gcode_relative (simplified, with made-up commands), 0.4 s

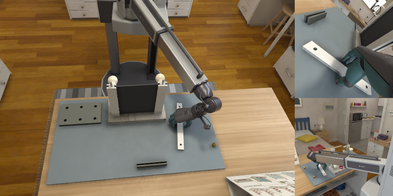R 721 235 22, -1 0 -100, -10 -99 0, 52, tips 16 14 121, 21 81 123, 4 81 123, -13 81 119, -28 83 106. Base. Camera 1184 1 973, -56 7 -83, 5 100 5

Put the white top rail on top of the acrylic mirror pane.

G91 G1 X-0.3 Y-0.4 Z0.1 A0.0 B-0.1 C0.0 S42.3
M100 (thumb) 0.2 4.9 0.5
M100 (index) -0.1 -6.8 0.0
M100 (middle) 0.0 -4.8 0.2
M100 (ring) 0.0 -4.4 0.0
M100 (little) 0.0 -4.1 1.3
